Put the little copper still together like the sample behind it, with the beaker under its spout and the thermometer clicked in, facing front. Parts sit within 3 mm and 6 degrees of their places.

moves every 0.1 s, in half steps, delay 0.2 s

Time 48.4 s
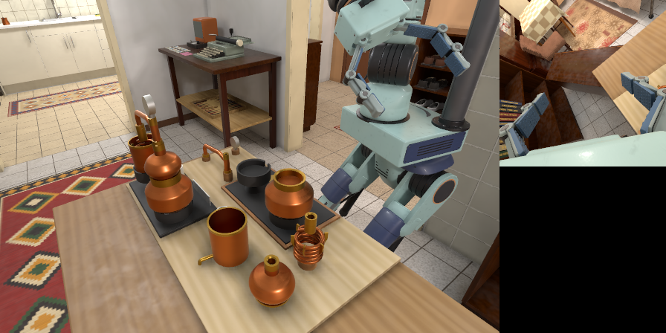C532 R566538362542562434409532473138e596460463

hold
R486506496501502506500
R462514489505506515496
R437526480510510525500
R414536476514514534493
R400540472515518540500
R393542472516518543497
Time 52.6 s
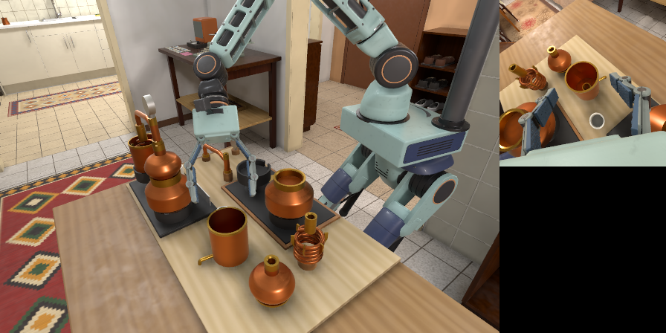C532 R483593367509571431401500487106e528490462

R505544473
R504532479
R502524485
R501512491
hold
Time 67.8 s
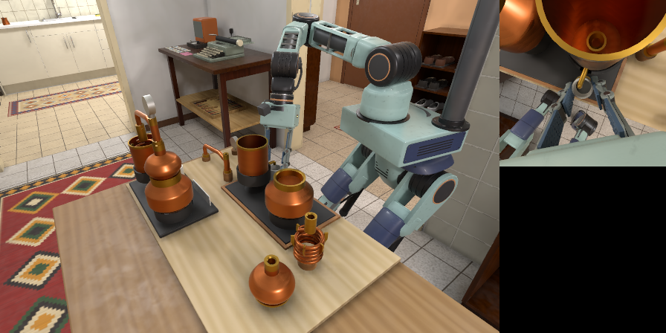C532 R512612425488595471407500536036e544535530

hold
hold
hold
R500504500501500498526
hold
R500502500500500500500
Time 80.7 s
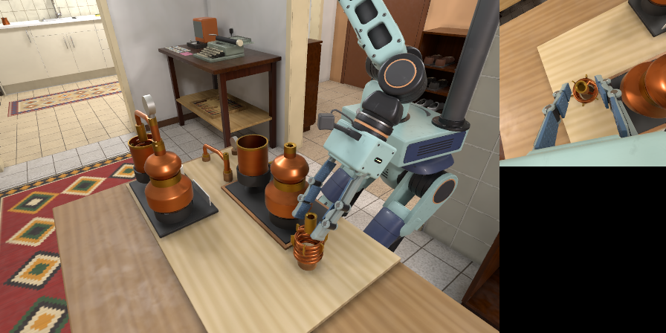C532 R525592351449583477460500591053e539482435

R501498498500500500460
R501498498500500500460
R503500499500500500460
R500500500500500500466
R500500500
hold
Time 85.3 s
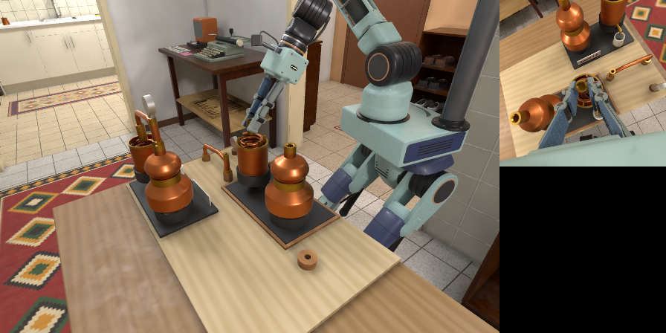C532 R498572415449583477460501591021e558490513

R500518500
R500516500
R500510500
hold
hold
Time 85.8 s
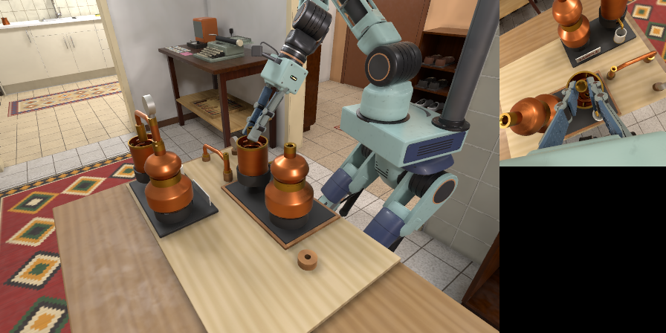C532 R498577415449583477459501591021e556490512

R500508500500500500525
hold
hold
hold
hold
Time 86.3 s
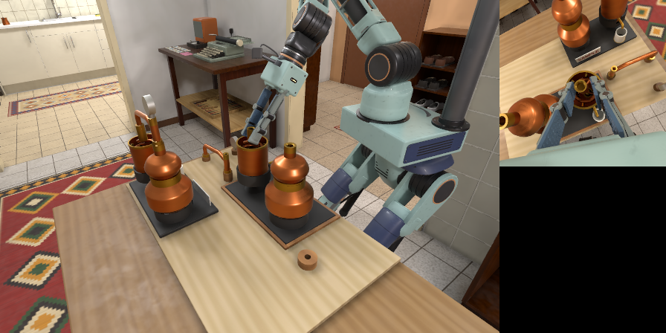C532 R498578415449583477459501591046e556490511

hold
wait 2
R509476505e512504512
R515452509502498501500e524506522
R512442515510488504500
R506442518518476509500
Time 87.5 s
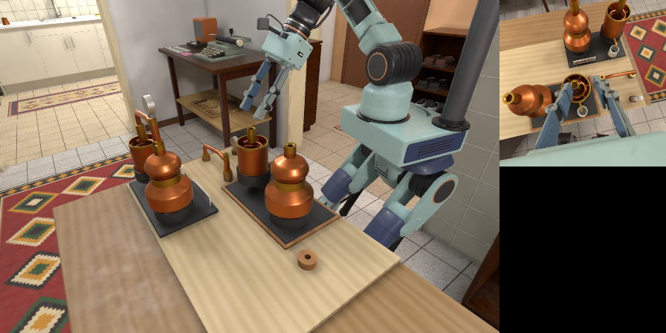C532 R498563423447582479439480577046e564495522

R475534548530460516500
R473538547532458517500
R474540543533458515500
R475544541531458514500
R476546539533458515500e509534524
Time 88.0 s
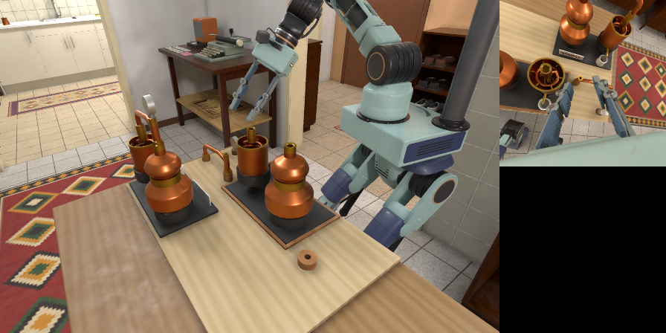C532 R491572436443580481420451534043e567505529

R475548536532456517500e509532520
R473548533532456517500e507526516
R473548528531460514500e500520512
R475546522529464513500
R474542515523470512500
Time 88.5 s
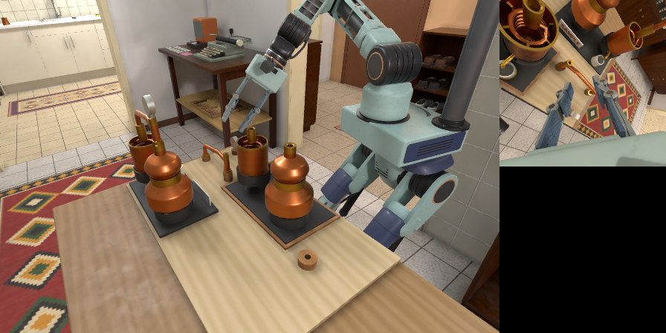C532 R484584445440578480423438489043e569512535

R479534508515480507500
R489518503508490502500
hold
R500500500
hold
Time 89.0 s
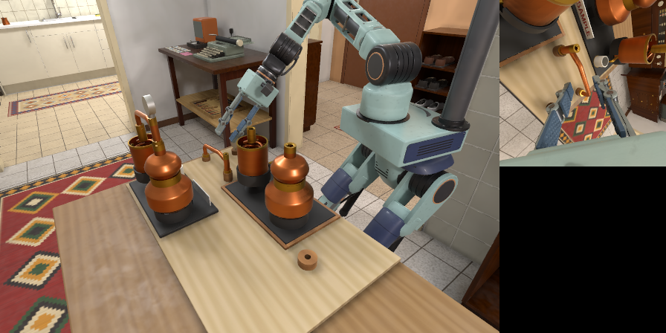C532 R479592448439577480432436464043e566514535

R498502499
R488516493
R473532486e455532496
R464544483
R464548483
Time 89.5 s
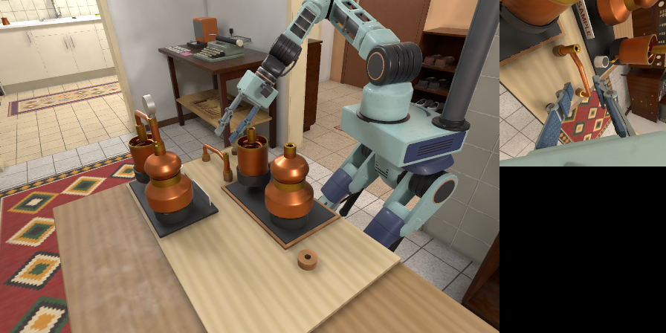C532 R477594447439577480432436465043e561518534

R471540487
R479526492
R489512498
R497504501
hold
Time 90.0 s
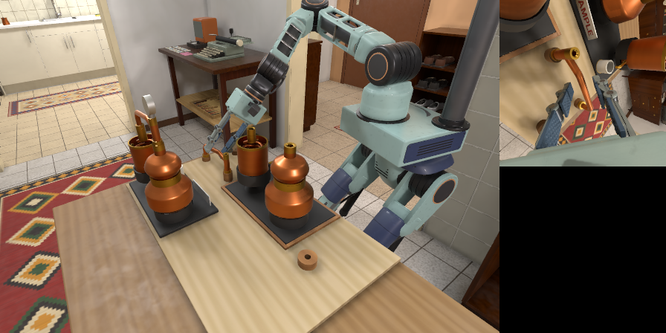C532 R469604443439576480432436465043e551524532

hold
R500498500500500500483
R498496499500500500460
R498496499500500500460
R500498500500500500463e502506504
hold
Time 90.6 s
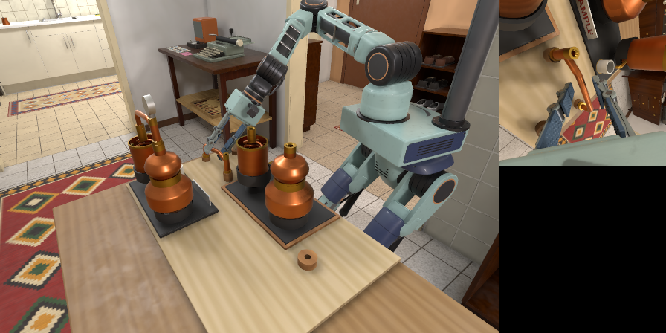C532 R469604443439576480432436465031e551524532

hold
hold
hold
hold
R501480498
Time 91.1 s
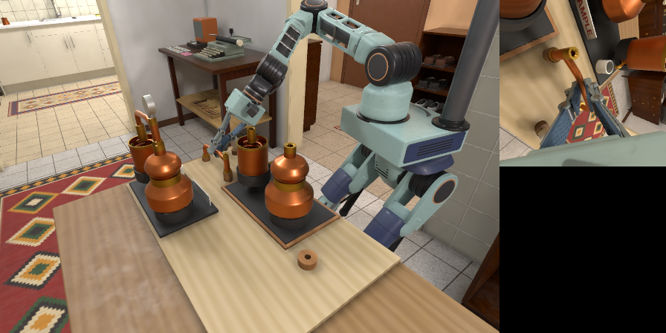C532 R469604443439576480432436465011e552525532

R501458498
R506434499e525450494
R510416499e535444493
R518402494e540440492
R522398488499500502500e543442491
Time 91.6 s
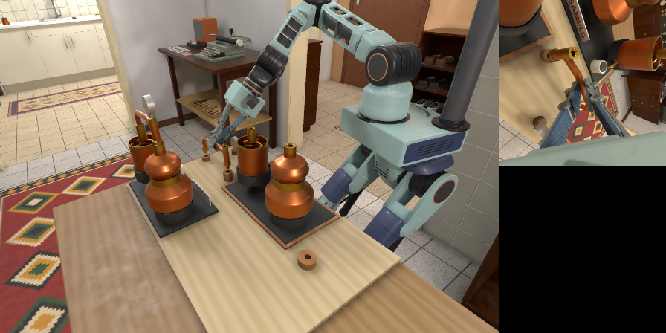C532 R470593443439577480431436465011e557515531

R528398482e540448489
R535400474e536454487
R540404466e528460484
R544410459
R547418449497500501500
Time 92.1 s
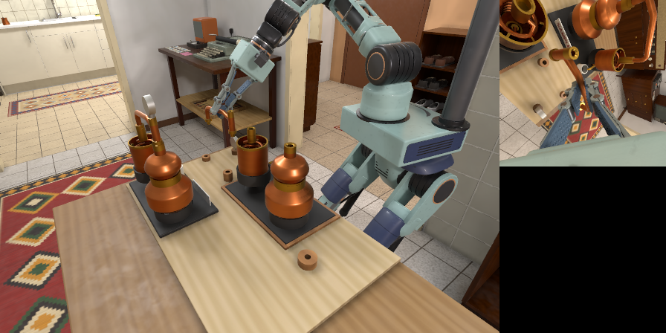C532 R478566438439576480432436465011e567501527

R553426441
R556442431
R559458423
R564474415
R562492414
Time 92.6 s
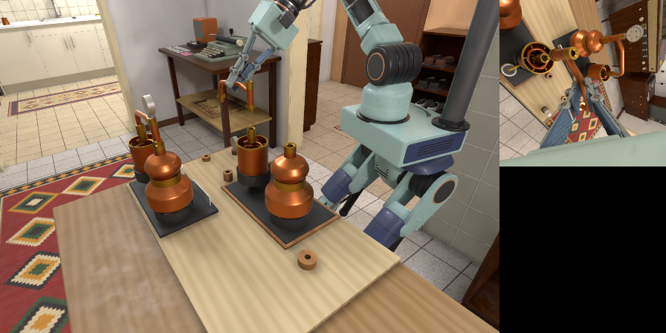C532 R492547423438576479432435466011e568489518

R555516419498500499500
R549534424
R535540446
R521538470
R509524489e504486482
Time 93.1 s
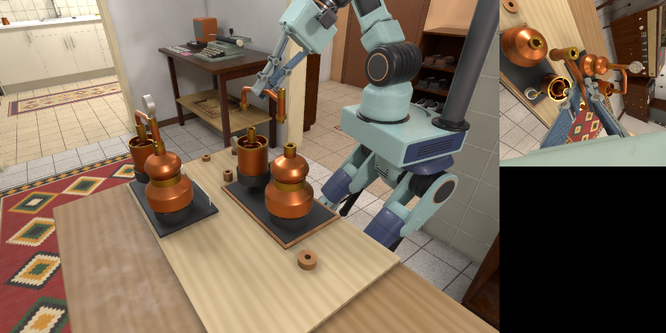C532 R508551400438575480432435466011e565476499

Re506494494
hold
hold
hold
hold
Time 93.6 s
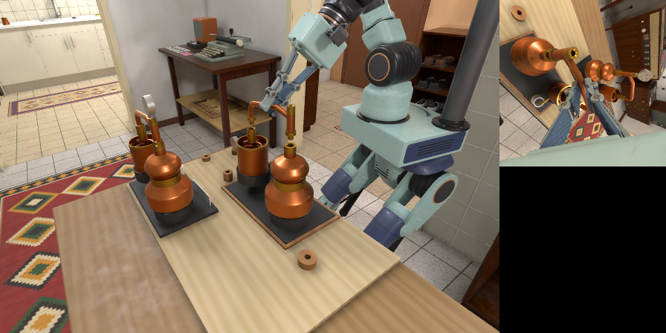C532 R509554399438576479432435467011e566475497

R498510499
R499520497
R501522498500498500500
R500518500
R500518500
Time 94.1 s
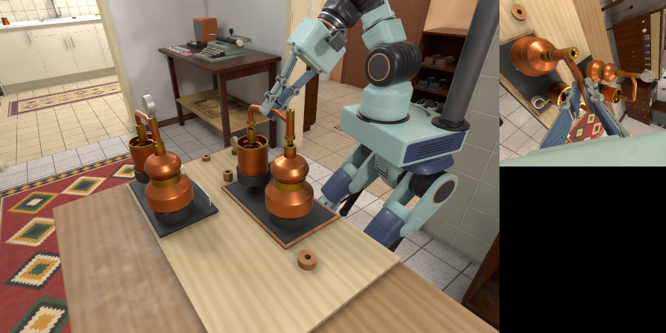C532 R509557399438576479432435466011e566474495

R501516498
R500508500
R500506500
hold
hold
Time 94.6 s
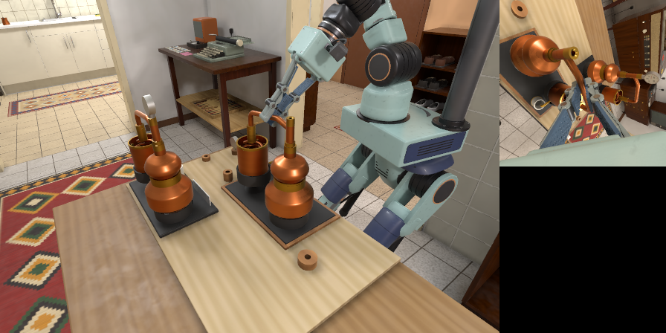C532 R509560399437575479433434465011e566473493

R500506500498500499525
hold
hold
R500500500499500497500
hold
hold
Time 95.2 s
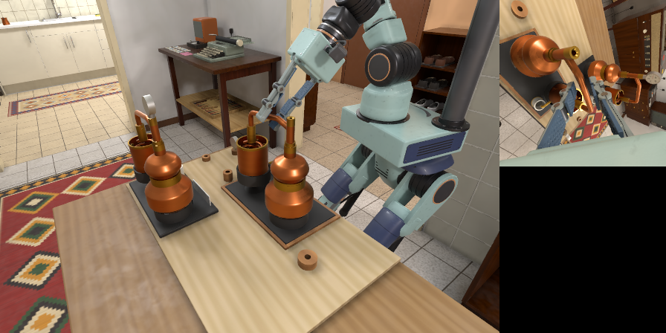C532 R509561399438575479432435466036e566473493

hold
hold
R513482506
R525466513
R524460526497504498500
R513466541493510496503
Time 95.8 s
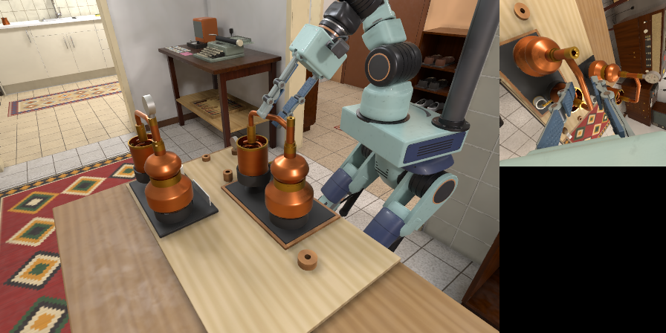C532 R512557400438576479432435466036e566475498

R494480560486520492500
R477498575480528487509e522548575
R465514584476532485500e530554577
R462526589475534483508e533556572
R463534590475534483500e537558565
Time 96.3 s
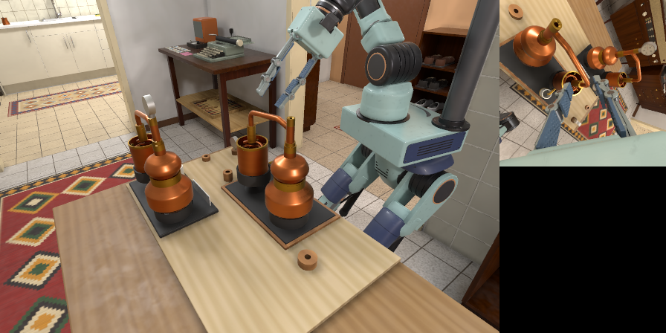C532 R509554417441578479422438490046e570487517

R463538590475536483507e540556562
R468542586474536484500e541554551
R468546586474536484507e544554546
R474550585475534483500e544552539
R475554583475534483505e540552534
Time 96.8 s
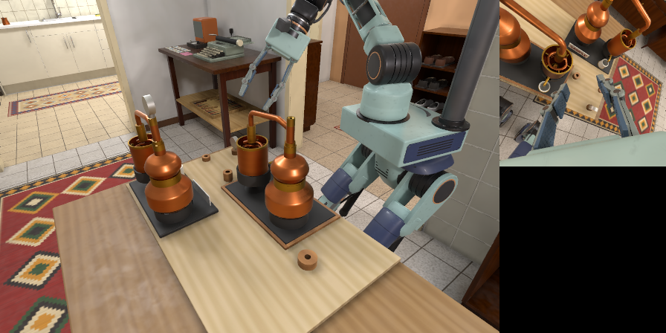C532 R500565441447582477416455530065e581504533

R478560582474536484500
R481560577474536484500
R482564576475536483500
R481568573475534483500
R481574566477534484500
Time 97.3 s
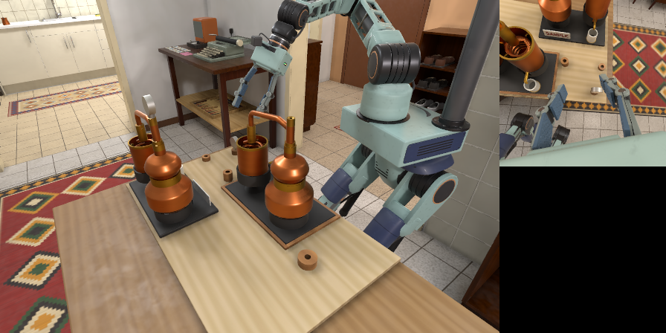C532 R494581462453584473427480565070e592519541

R481572554479530485500e509546515
R483560532487522490500e495538511
R486544515493512496500e490524505
R491522504498504499500
hold
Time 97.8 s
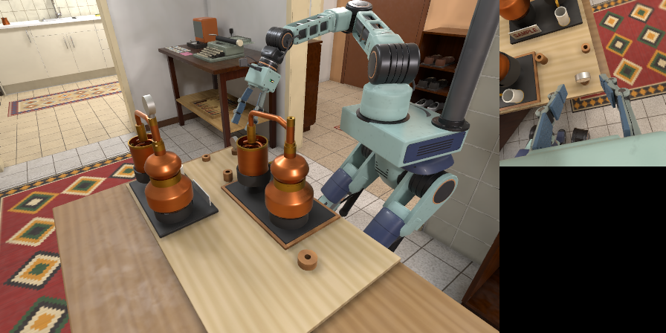C532 R489598474456584469442500582070e593530545

R500500500
hold
R499502497
R494516491
R487532483
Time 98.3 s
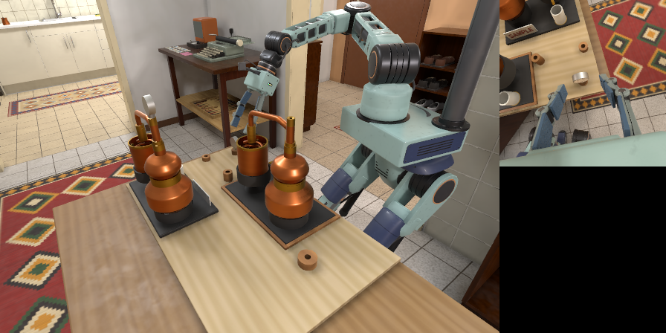C532 R488599474456584469443500582070e592530545

R480544479
R478546479e455524501
R479538485
R486528489
R493514493
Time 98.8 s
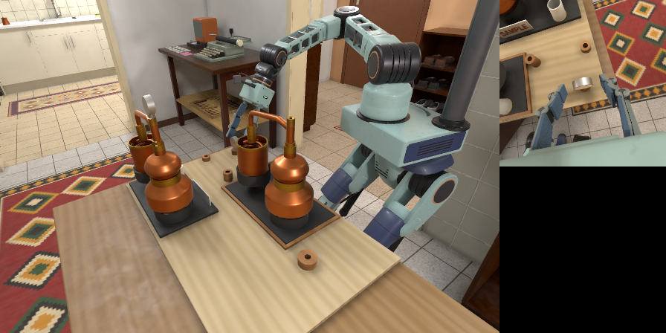C532 R483609469456584469443500582070e582534545

hold
hold
hold
R500500500500500500460
R500500500500500500460
R500500500500500500460
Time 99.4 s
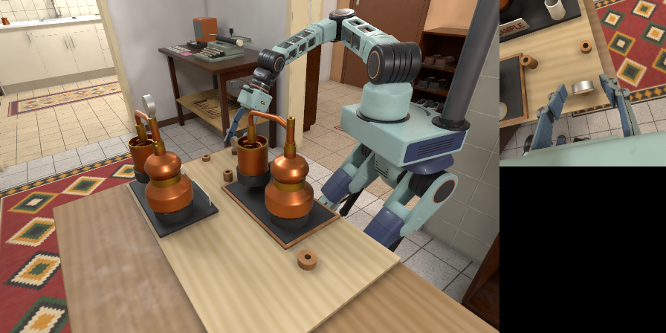C532 R482611468455584469443500582069e581535545

R500500500500500500460
R500500500500500500460
R500500500500500500490
R500500500500500500490
R500500500500500500490
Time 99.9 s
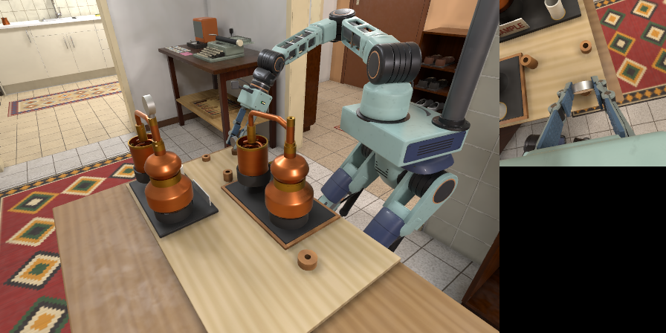C532 R482611468455584469443500582038e581535545

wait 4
R500482500
R501462498
R504444490
R504432479e501464491
R508424465e495464490
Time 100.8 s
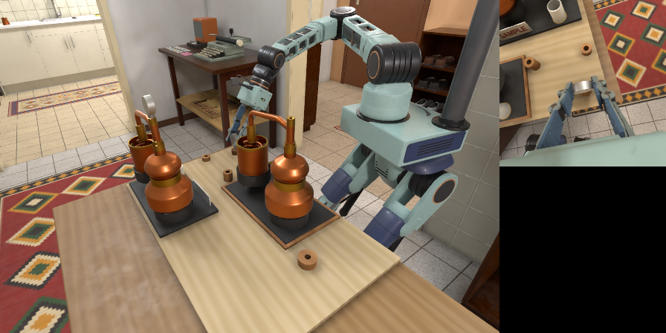C532 R482606468455584469443500582037e582530544

R511418451
R514416443
R517420438498500499500
R520424437
R521424435e481458477
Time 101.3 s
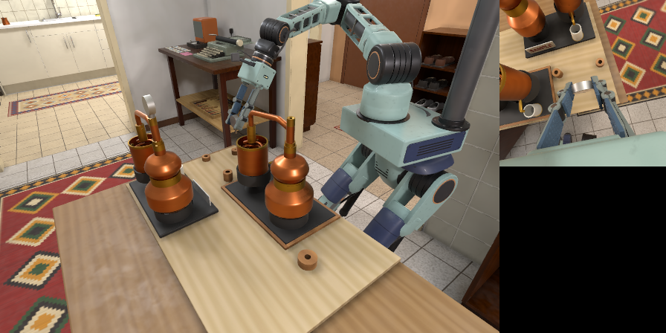C532 R486582454455584470443500582037e579517539

R523426432
R524430430
R525432429
R526436427
R530438424
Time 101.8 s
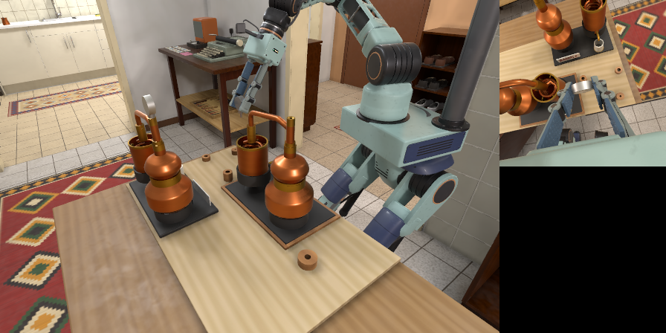C532 R492564438455584470443499582037e573503531

R534440422
R533444424
R535446420
R537452420
R541456417
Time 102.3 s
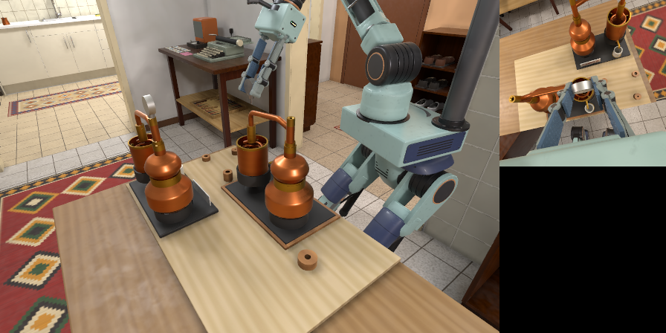C532 R500548417455584470444499583037e568489517

R543464418
R544474417
R543488423497500501500
R539502432
R529516452
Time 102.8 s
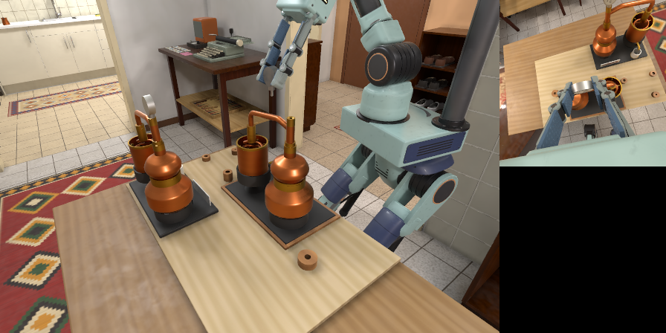C532 R512538395455584470444499583037e566476500

R520524468e507480469
R510516487e507490485
R504506498
hold
hold
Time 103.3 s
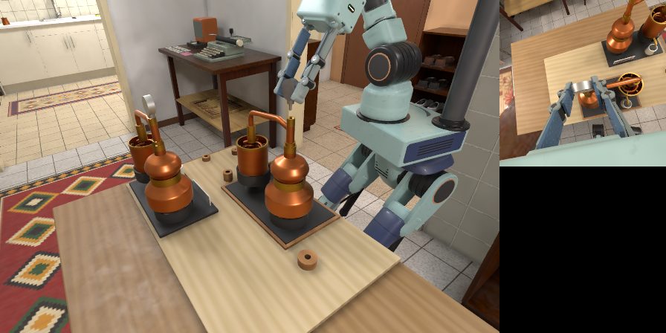C532 R518542385454584469444500583037e567472493

R500508496
R500516493500498500500
R499516494
R498514499
R500512500
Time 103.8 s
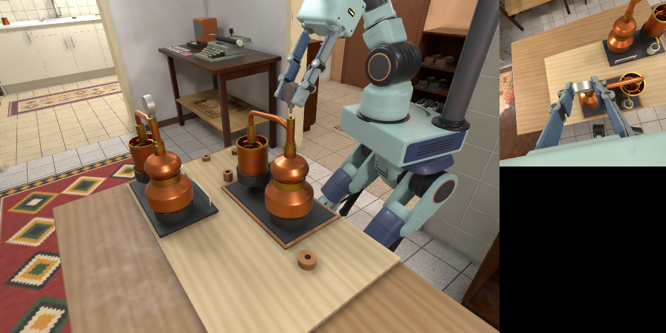C532 R518545384455584469443500582037e567472492

R500510500
hold
R500504500
hold
hold
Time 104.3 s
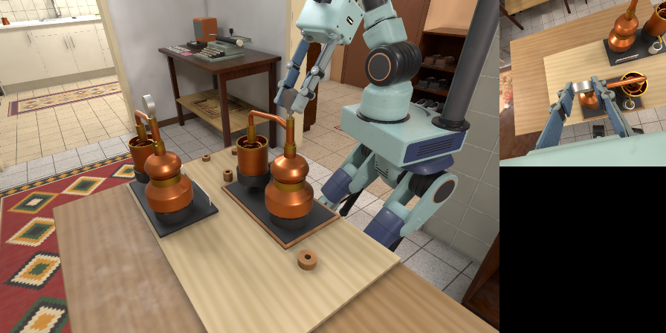C532 R518546384455583469443500582037e567471491

R499508497
R499512497
R499514497
R500514500
R500516500
R498518499
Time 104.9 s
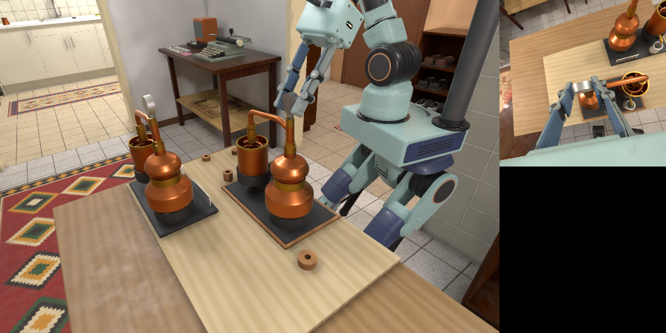C532 R518548384455583469443500582037e567471491

hold
hold
R499512497
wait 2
R499506497
R501500498
R501496498
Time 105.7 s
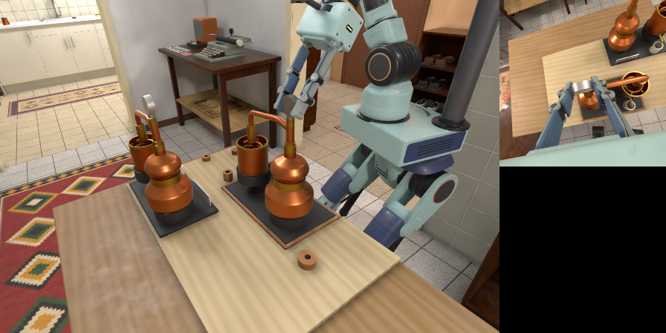C532 R518549384454583469443499582037e567471490

R502490501
hold
hold
hold
R500502500
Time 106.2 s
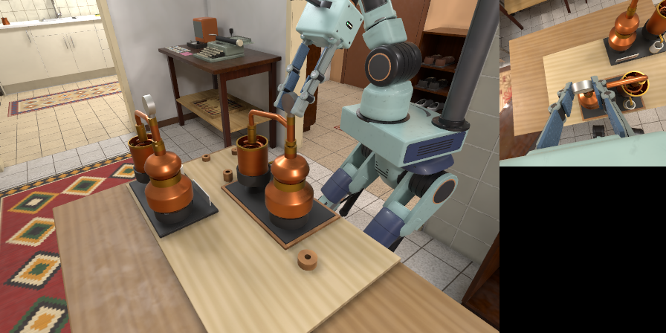C532 R518548384455584469443500582037e567472491

R500504500
R502506501
R502506501
R501504503
hold
hold
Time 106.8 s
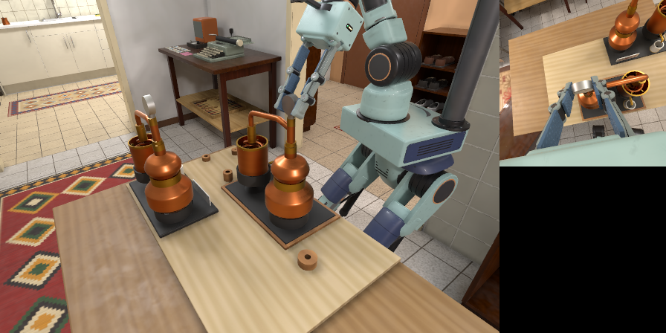C532 R518549384455583469443500582037e567471491

R500502500
R500502500501500498526
hold
hold
hold
hold
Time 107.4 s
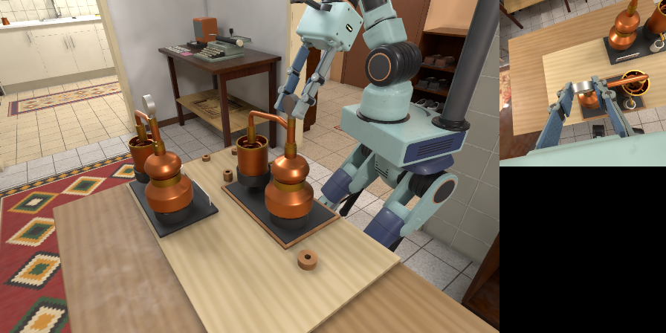C532 R518550385455584469443500582055e567471491

hold
hold
hold
R507476504e504504512
R514448511e504510524
R518424513e499514528
